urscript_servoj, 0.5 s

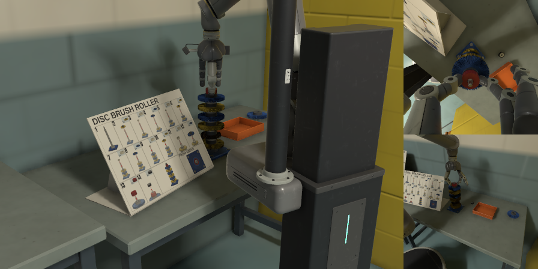R joints -1 10 -1 105 -22 77 5, 539 -1 254, 0 0 -100, 89 -45 0, 30, tips 0 -28 175, 30 95 176, 0 25 178, -30 95 176. Torso joints 638. Base. Camera -873 792 651, 83 -44 -34, -47 -88 0
servoj([-0.0221, 0.1751, -0.0252, 1.8243, -0.3790, 1.3524, 0.0829])
rq_move(205)
set_thumb([0.000, -0.028, 0.175])
set_index([0.030, 0.095, 0.176])
set_middle([0.000, 0.025, 0.178])
set_ring([-0.030, 0.095, 0.176])
set_torso([0.638])
set_base([0.000, 0.000, 0.0000])

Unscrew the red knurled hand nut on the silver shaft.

servoj([0.0598, 0.1796, 0.0654, 1.8168, -0.3969, 1.3589, -0.9004])
rq_move(230)
set_thumb([0.000, 0.002, 0.162])
set_middle([0.000, -0.021, 0.153])
